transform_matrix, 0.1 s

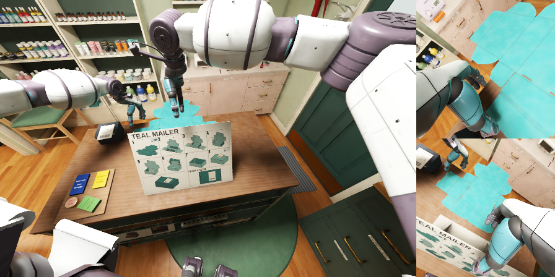R 515 249 321, -44 -19 -88, 80 35 -48, 97, tips 22 0 153, 30 116 155, 6 118 154. L 653 627 72, -33 -2 -94, -94 -5 34, 97, tips 21 0 153, 30 -116 155, 6 -118 154. Base. Head 14 49. Camera 112 19 660, 64 16 -75, 25 -97 0
right matrix: -0.402 0.802 -0.442 0.515 0.915 0.352 -0.195 0.249 0.000 -0.483 -0.876 0.321; gripper: 0.097; thumb: 0.022 0.000 0.153; index: 0.030 0.116 0.155; middle: 0.006 0.118 0.154
left matrix: 0.057 -0.941 -0.335 0.653 -0.998 -0.053 -0.021 0.627 0.002 0.335 -0.942 0.072; gripper: 0.097; thumb: 0.021 0.000 0.153; index: 0.030 -0.116 0.155; middle: 0.006 -0.118 0.154
base: 0.000 0.000 0.000
head: 0.251 0.848

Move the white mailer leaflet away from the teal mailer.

right matrix: -0.403 0.801 -0.443 0.508 0.915 0.352 -0.194 0.246 0.000 -0.483 -0.875 0.307; gripper: 0.089; thumb: 0.022 0.005 0.153; index: 0.030 0.112 0.155; middle: 0.006 0.113 0.154
left matrix: 0.058 -0.941 -0.334 0.653 -0.998 -0.054 -0.021 0.627 0.002 0.335 -0.942 0.067; gripper: 0.089; thumb: 0.021 -0.005 0.153; index: 0.030 -0.112 0.155; middle: 0.006 -0.113 0.154
head: 0.249 0.846
